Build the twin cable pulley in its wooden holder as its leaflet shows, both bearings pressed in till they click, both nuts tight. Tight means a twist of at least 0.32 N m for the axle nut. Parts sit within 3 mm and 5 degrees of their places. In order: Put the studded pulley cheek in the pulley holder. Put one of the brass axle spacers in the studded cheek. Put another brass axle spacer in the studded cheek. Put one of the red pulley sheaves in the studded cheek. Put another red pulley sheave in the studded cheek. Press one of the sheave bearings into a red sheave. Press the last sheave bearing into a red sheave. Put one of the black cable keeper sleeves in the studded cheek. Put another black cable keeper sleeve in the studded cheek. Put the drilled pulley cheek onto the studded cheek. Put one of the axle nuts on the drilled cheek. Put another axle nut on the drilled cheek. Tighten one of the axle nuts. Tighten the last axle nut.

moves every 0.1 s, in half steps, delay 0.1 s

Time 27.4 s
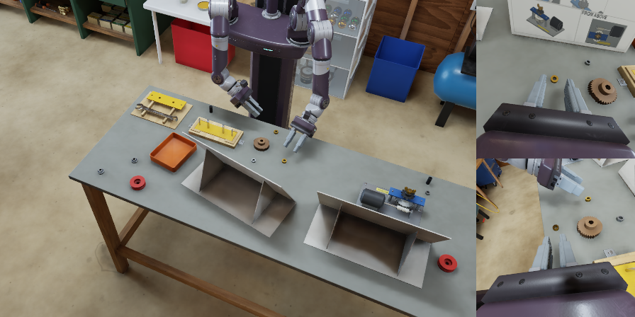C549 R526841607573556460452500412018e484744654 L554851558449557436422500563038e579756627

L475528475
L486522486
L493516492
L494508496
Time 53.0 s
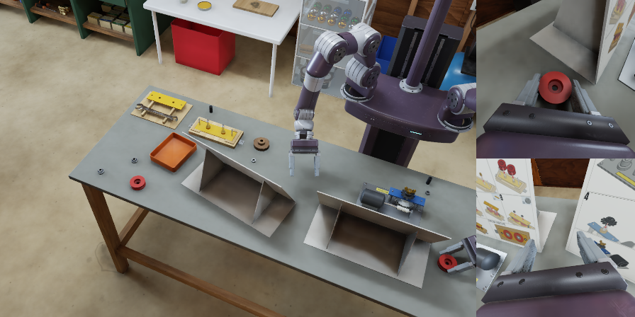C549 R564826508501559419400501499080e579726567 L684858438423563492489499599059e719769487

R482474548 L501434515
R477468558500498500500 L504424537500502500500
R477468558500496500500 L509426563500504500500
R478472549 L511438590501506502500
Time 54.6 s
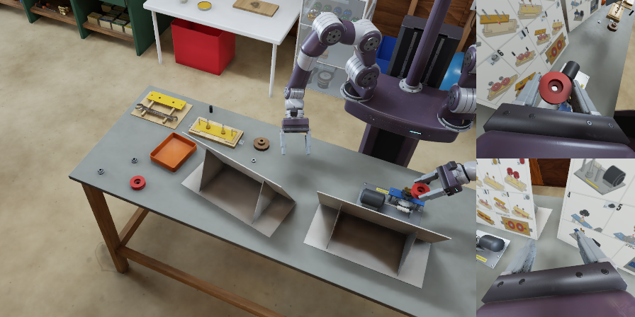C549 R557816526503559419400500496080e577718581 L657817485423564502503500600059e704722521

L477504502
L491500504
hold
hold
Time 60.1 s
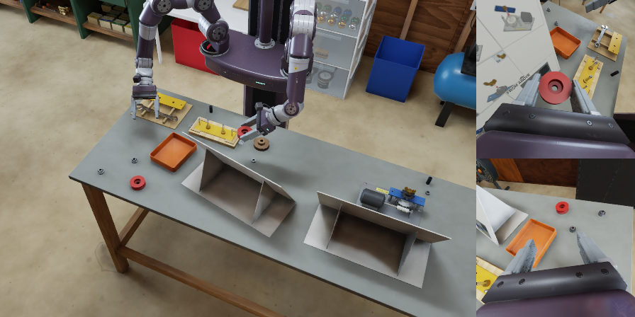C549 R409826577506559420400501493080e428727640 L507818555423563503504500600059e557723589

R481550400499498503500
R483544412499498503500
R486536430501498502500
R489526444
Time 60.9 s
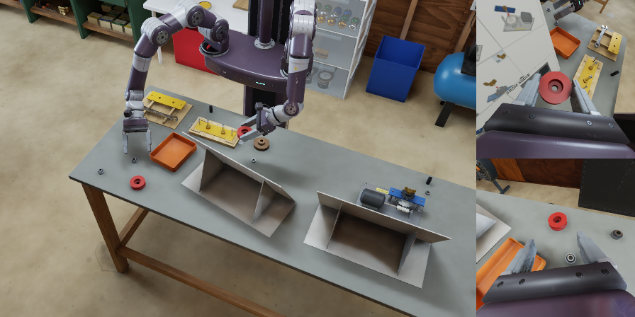C549 R403841548509559419401501489080e424748620 L507818555423563503505500600059e557723589

hold
hold
R502508471
R502518439
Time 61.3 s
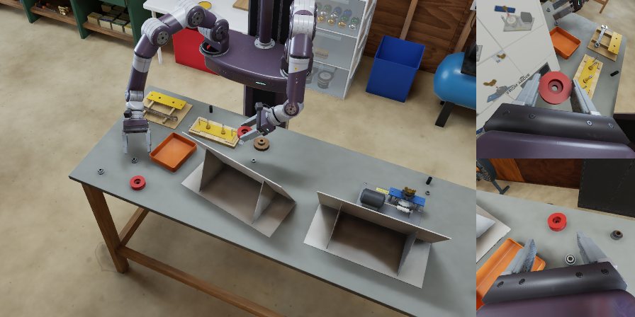C549 R403841547509558419401500490080e424749619 L507818555423563503505500600059e557723589

R506526414501500502500
R506530404
R507536418
R506540442
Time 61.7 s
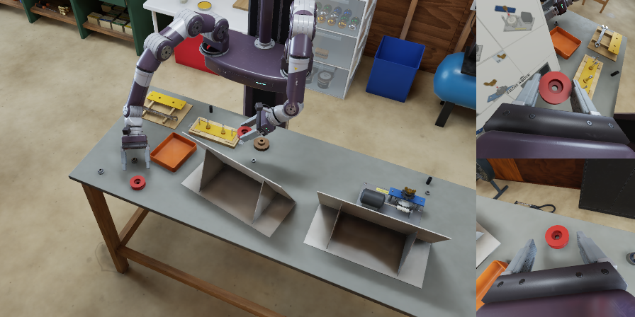C549 R404848529509559420401500489080e426759610 L507818554423563503504500600059e557723589

R502536467
R502528482
R502520493
R501514497
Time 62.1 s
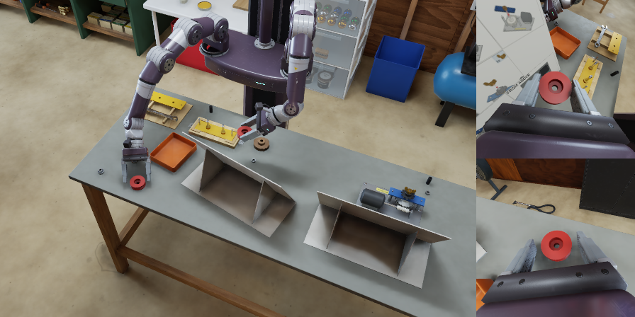C549 R404855522509559420401500489080e428770606 L507818555423563503505500600059e557723589

R502506499
hold
hold
hold
R501498502500500500460
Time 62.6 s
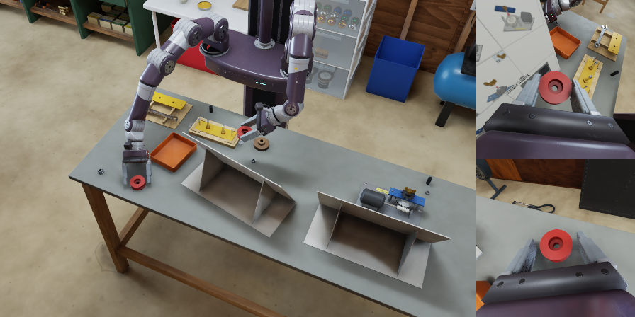C549 R404857521508559419401500490080e428772605 L507818555423563503505500600059e557723589

R501498502500500500460
R501498502500500500460
R503498501500500500490
R503484501500500500490
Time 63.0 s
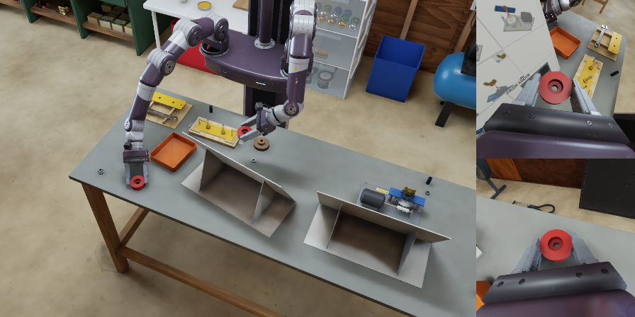C549 R404857521508559420401500490058e428772605 L507818555423563503505500600059e557723589

R501460502500500500490
R509438507500496500500
R527432520500490500500
R550438536500480500500
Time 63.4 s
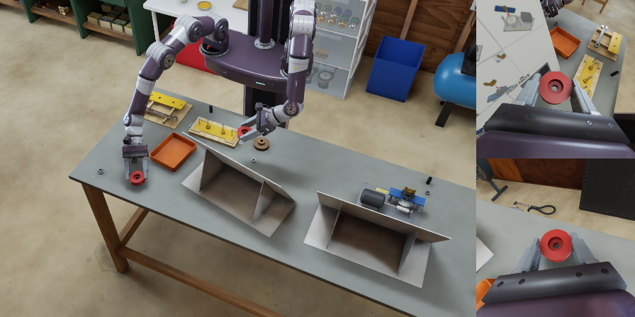C549 R406848522509559420401500488058e428765606 L507818555423563504505500600059e557723589

R575454557500468500500
R591466570499462498500
R596472572499460498500
R593474569501460497500
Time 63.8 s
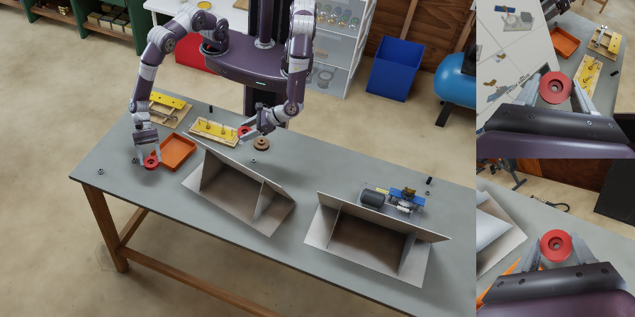C549 R422839535526559423406499467058e431751610 L507818555423563504505500600059e557723589

R585474564501464497500
R572478558499468498500
R559482548499474498500
R546486536501480497500
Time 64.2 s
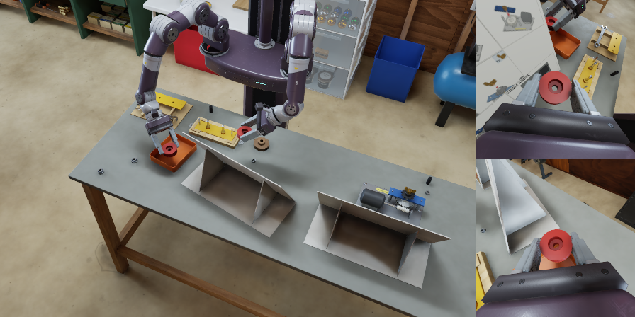C549 R438835548544559432416499446058e433742614 L507818555423563504505500600059e557723589

R533488526502486499500
R520492518500490500500
hold
R503498503
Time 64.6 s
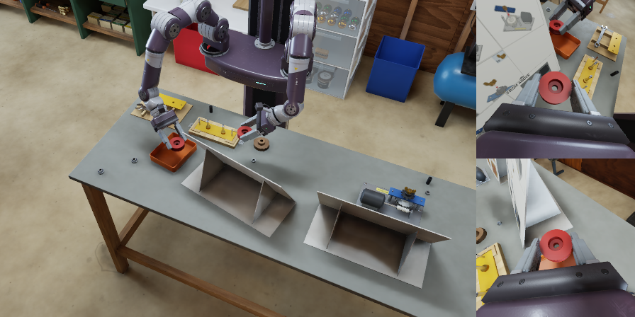C549 R444833553550559436421500438058e435739616 L507818555423563503505500600059e557723589

hold
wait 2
B497499500
B488497500
B475493500
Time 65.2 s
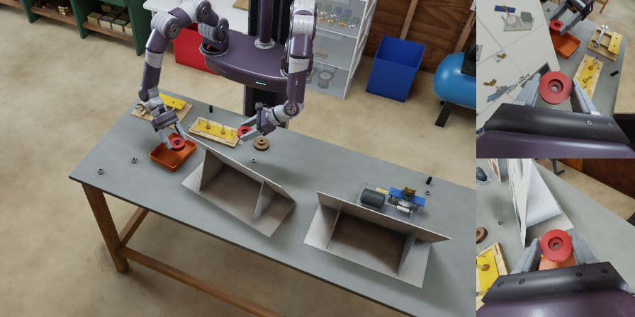C549 R444833553550559437422500438058e435739616 L507819555423563504505500600059e557723590

B461489501
B451487501
B444485501
B441484500
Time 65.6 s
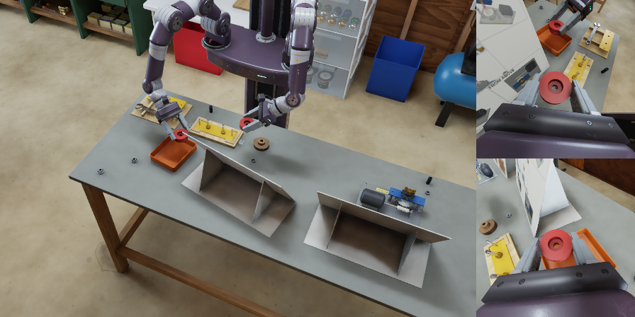C549 R447833568550559437422500438058e438738632 L510818570423563503504500600059e560723606

B441484500
B444485501
B450487501
B459489500
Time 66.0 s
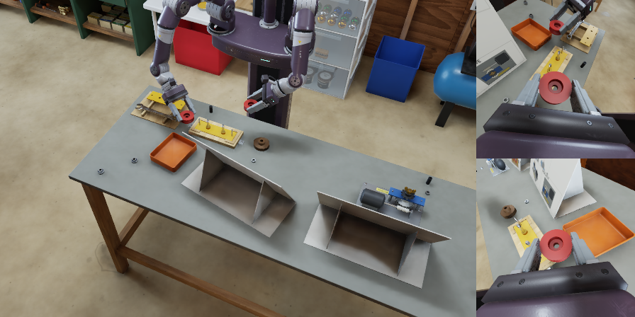C549 R451833594550559437422500438058e442739656 L514818596423563503504500600059e564723630

B472493500
B485496500
hold
hold
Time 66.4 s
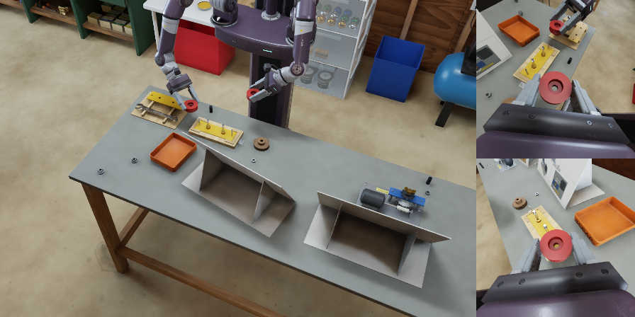C549 R454832608550558436422500438058e444739670 L517818610423563503504501600059e567723644

hold
hold
hold
L488508490
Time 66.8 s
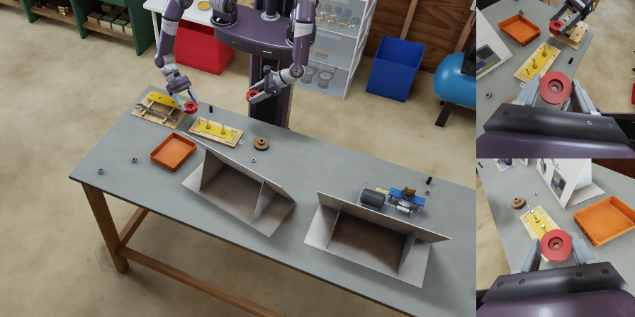C549 R453833606550559437422500438058e444739670 L517819608423563503504500600059e566723644

L471522468
L456534453
L451538444
L451538446
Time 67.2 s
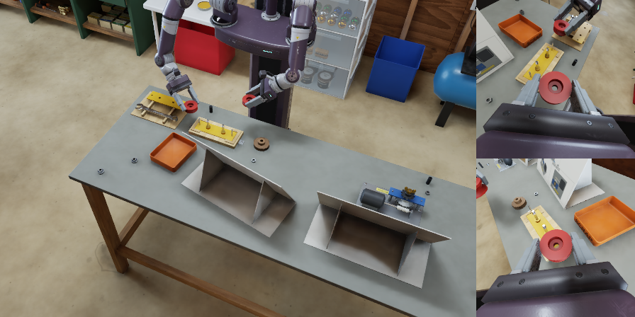C549 R453833607550559437422500438058e444739670 L511823603423563504505500600059e563728638

L456532453
L464526462
L471520470
L481514477
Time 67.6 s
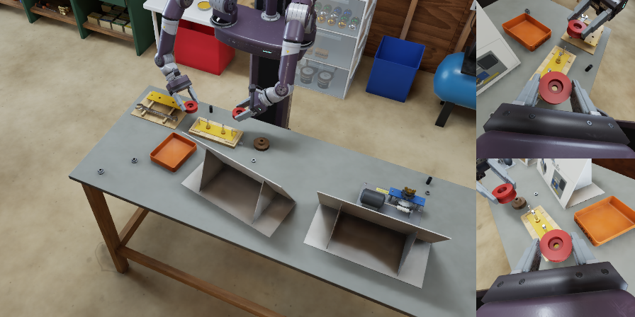C549 R453833607550559437422500438058e444739670 L501830592423563504505500600059e557737629

L488508485
L493504494
hold
hold
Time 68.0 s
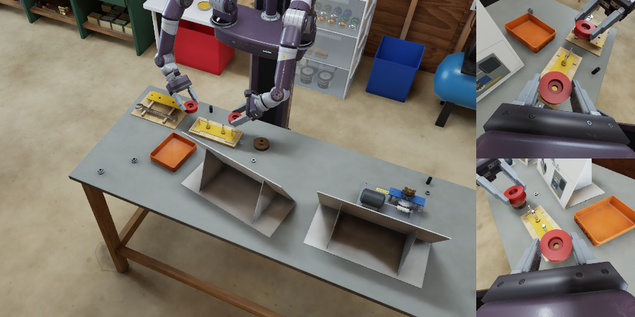C549 R453833607550559437422500438058e444739670 L498833589423563503504500600059e555741627

hold
L475504503
L451508506
L443510507
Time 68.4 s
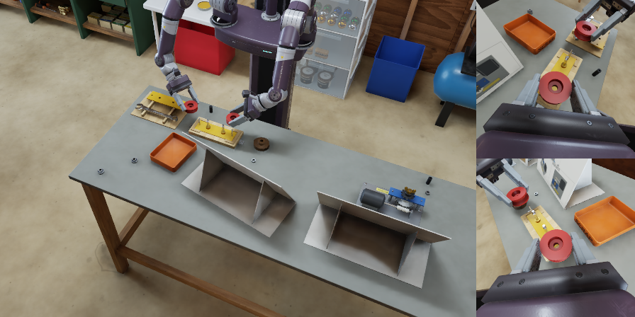C549 R454833607550559437422500438058e444739670 L494834589423563503504500600059e554741627

L449512507501498502500
L466514507
L486516503
L499516503
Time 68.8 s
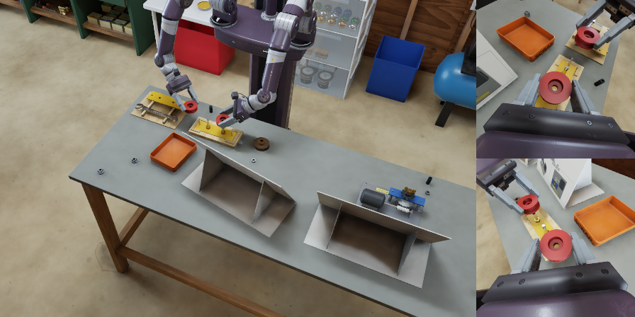C549 R453833607550559437422500438058e444739670 L485837590422563503504500600059e547745627

L503510501
L503504501
hold
hold
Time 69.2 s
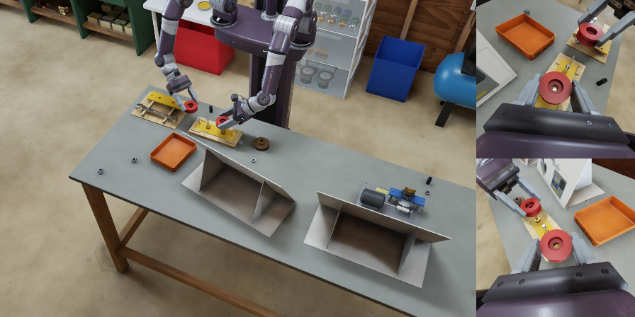C549 R453833607550559437422500438058e444739670 L485839590422563503504500600059e547747626

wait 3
L501500502
L501502502499500498500
L503506501
L503508503
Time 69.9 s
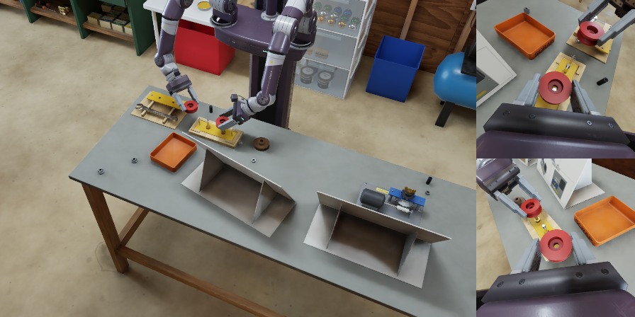C549 R453833607550559437422500438058e444739670 L485840590423564503504500600059e547748626

L501508504
L501508502
L503508501
L503510501
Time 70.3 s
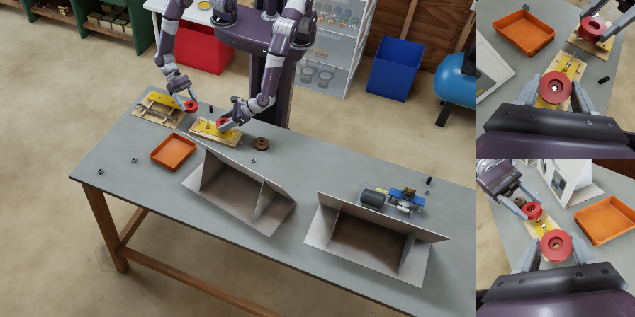C549 R453833607550559437422500438058e444739670 L485842590423564503504500600059e546749625

L503510501
L501508502
L501508502
L501510502
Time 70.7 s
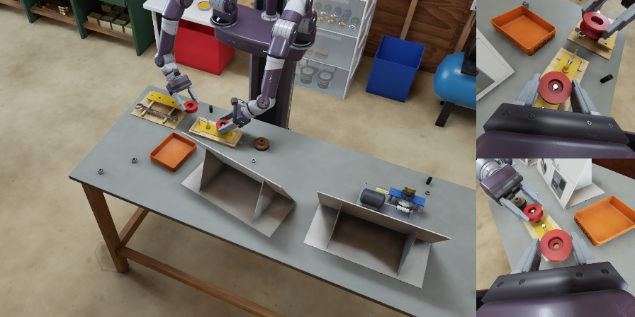C549 R453833607550559437422500438058e444739670 L485845590423564503504500600059e546751625

L503510501
L503508501498500501500
L503508501
L501508502
